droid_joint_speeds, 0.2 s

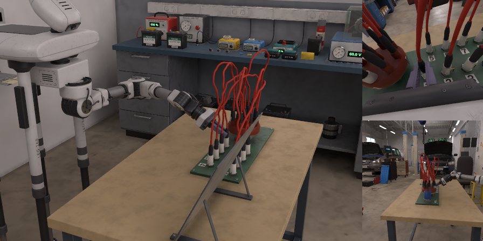R joints -81 89 87 115 130 47 -49, 839 180 899, 86 0 -51, 0 -100 -1, 15. Torso joints 516. Base. Camera 1331 -1377 1566, -38 86 -35, 91 41 0

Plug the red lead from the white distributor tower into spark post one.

[0.00, 0.00, 0.00, 0.00, 0.00, 0.00, 0.00, 0.76, 0.000, 0.000, 0.000, 0.00]
